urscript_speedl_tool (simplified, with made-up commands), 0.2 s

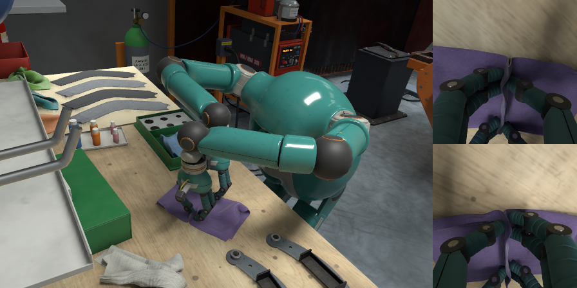R 33 638 804, 1 100 -8, 90 -5 -44, 1, tips 0 -8 143, 12 11 145, -12 10 145. L -7 638 721, 7 100 4, -90 4 44, 1, tips 0 9 143, 12 -9 144, -12 -9 144. Base. Camera 654, 4 51 86, 100 -7 0

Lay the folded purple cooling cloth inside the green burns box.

right: speedl(in_tool([0.000, 0.000, 0.000, 0.00, 0.00, 0.00]), a=5)
right: rq_move(255)
right: set_thumb([0.000, 0.006, -0.003])
right: set_index([0.000, -0.006, -0.002])
right: set_middle([0.000, -0.006, -0.005])
left: speedl(in_tool([0.000, 0.000, 0.000, 0.00, 0.00, 0.00]), a=5)
left: rq_move(255)
left: set_thumb([0.000, 0.000, 0.000])
left: set_index([0.000, 0.000, 0.000])
left: set_middle([0.000, 0.000, 0.000])
set_base([0.000, 0.000, 0.00])
